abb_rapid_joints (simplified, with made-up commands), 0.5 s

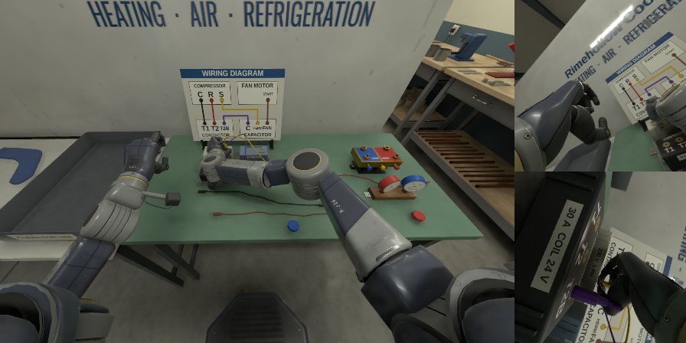R joints -20 78 -107 39 14 -52 28, 703 119 71, 75 -51 -42, 57 82 2, 0, tips 14 38 106, 18 58 109, 7 45 63, -10 43 56, -22 42 51. L joints 93 48 -95 133 -7 -40 53, 499 260 233, 81 1 -58, -58 0 -81, 16, tips 17 -25 106, 17 -68 108, 6 -44 74, -10 -40 66, -21 -39 60. Torso joints 529. Base. Camera 111 0 569, 67 -2 -74, -2 -100 0
T_ROB_R: MoveAbsJ [-20.0,78.1,-107.1,39.3,13.9,-51.6,27.8], v10, fine, tool0;
T_ROB_R: g_MoveTo 0.0;
T_ROB_R: Set_thumb [14.5,37.6,105.7];
T_ROB_R: Set_index [18.1,57.8,109.4];
T_ROB_R: Set_middle [6.8,44.8,62.9];
T_ROB_R: Set_ring [-10.3,43.4,56.1];
T_ROB_R: Set_little [-22.0,41.5,50.9];
T_ROB_L: MoveAbsJ [93.2,48.2,-95.2,132.7,-7.2,-40.2,53.1], v10, fine, tool0;
T_ROB_L: g_MoveTo 15.7;
T_ROB_L: Set_thumb [17.4,-25.3,106.4];
T_ROB_L: Set_index [17.4,-68.2,107.9];
T_ROB_L: Set_middle [6.4,-43.9,73.7];
T_ROB_L: Set_ring [-9.7,-40.2,66.0];
T_ROB_L: Set_little [-21.0,-38.8,59.9];
Set_torso [529.1];
Set_base [0.0,0.0,0.0];

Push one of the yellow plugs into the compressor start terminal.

T_ROB_R: MoveAbsJ [-19.8,78.2,-107.1,39.6,13.8,-51.7,27.9], v10, fine, tool0;
T_ROB_R: g_MoveTo 12.5;
T_ROB_R: Set_thumb [18.1,26.9,107.2];
T_ROB_R: Set_index [17.2,65.4,108.0];
T_ROB_R: Set_middle [5.8,44.2,70.7];
T_ROB_R: Set_ring [-10.2,40.4,65.7];
T_ROB_R: Set_little [-21.0,39.6,56.2];
T_ROB_L: MoveAbsJ [93.3,48.1,-95.3,132.8,-7.2,-40.2,53.1], v10, fine, tool0;
T_ROB_L: g_MoveTo 15.9;
T_ROB_L: Set_thumb [17.4,-25.2,106.4];
T_ROB_L: Set_index [17.4,-68.3,107.9];
T_ROB_L: Set_middle [6.4,-44.1,73.6];
T_ROB_L: Set_ring [-9.8,-40.3,65.5];
T_ROB_L: Set_little [-20.8,-38.7,59.9];
Set_base [0.0,0.1,0.0];
